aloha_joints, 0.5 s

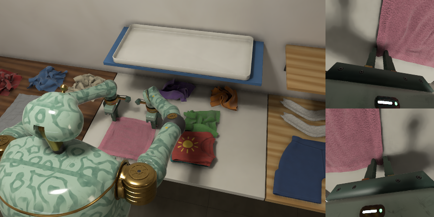R joints 85 12 -101 52 -116 86 -74, 588 -120 16, -3 0 -100, 100 0 -3, 20. L joints 78 8 -86 46 105 -95 -22, 592 99 16, -4 0 -100, -100 -1 4, 20. Torso joints 317. Base. Camera -322 -451 1217, 64 20 -74, 25 -97 -4
[1.365, 0.134, -1.497, 0.803, 1.827, -1.654, -0.378, 0.18, 1.476, 0.206, -1.769, 0.899, -2.018, 1.498, -1.295, 0.19, 0.317, 0.000, 0.000, 0.000]

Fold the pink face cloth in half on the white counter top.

[1.359, 0.138, -1.493, 0.810, 1.851, -1.676, -0.370, 0.06, 1.476, 0.215, -1.771, 0.914, -2.009, 1.514, -1.300, 0.07, 0.317, 0.000, 0.000, 0.000]
